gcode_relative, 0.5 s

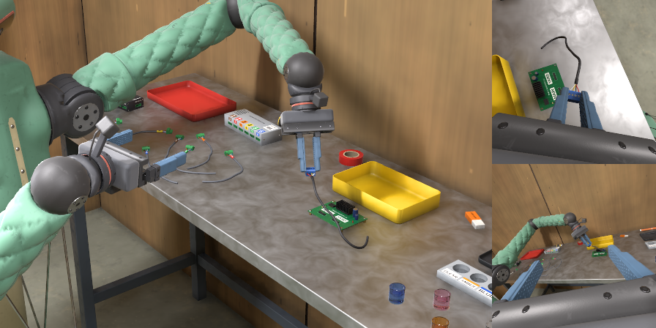R 715 13 321, -19 98 -7, 98 18 -10, 110. L 675 464 124, 40 -31 -86, -62 -78 -1, 19. Camera 1746 -749 888, -66 62 -43, 69 72 -1

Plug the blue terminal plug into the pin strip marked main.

T2 G91 G1 X12.8 Y5.6 Z-3.0 A0.5 B0.5 C-21.3 S0.3
